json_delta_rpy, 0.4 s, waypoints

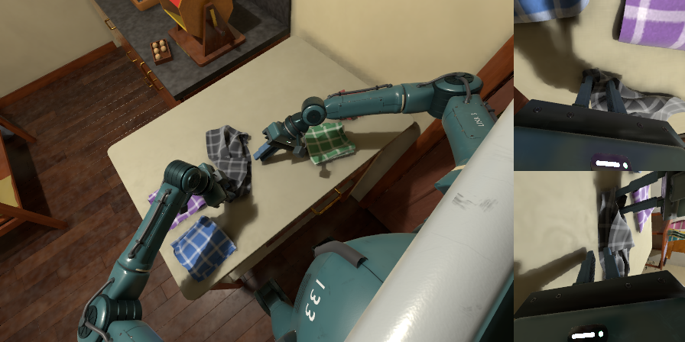R 479 -76 863, 20 73 -66, 18 63 75, 17. L 448 65 846, -1 -34 -94, 100 -7 2, 26. Base. Camera 153 85 1505, 41 -17 -90, -56 -83 -9

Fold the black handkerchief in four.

{"right": {"position": {"x": 6.0, "y": 13.3, "z": -5.5}}, "left": {"position": {"x": -0.1, "y": -0.1, "z": -0.9}, "rotation": {"roll": 0.2, "pitch": -0.1, "yaw": 0.1}}, "base": {"forward": 0.0, "left": 0.5, "turn_left": 0.0}}
